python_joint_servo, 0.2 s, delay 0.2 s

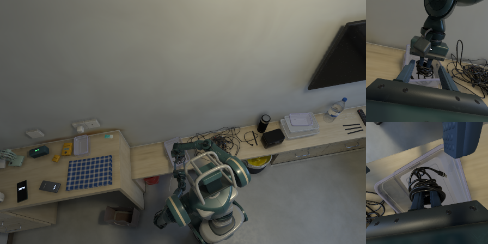R joints 67 -2 -116 41 93 -57 -108, 516 -26 49, 0 0 -100, 41 91 0, 15. L joints 10 24 -65 94 -67 -36 95, 442 6 133, 89 -40 -21, -41 -91 0, 60. Torso joints 251. Base. Camera -240 236 1998, 46 -21 -86, -52 -85 -7
right.servo_j([1.178, -0.039, -2.020, 0.718, 1.622, -1.000, -1.888])
right.gripper.move(0.015)
left.servo_j([0.178, 0.417, -1.128, 1.640, -1.167, -0.627, 1.658])
left.gripper.move(0.060)
torso.move(0.251)
base.move(0.000, 0.000, 0.000)

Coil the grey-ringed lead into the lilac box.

right.servo_j([1.178, -0.038, -2.021, 0.719, 1.622, -1.001, -1.889])
right.gripper.move(0.019)
left.servo_j([0.264, 0.281, -1.130, 1.331, -1.489, -0.581, 2.019])
left.gripper.move(0.057)
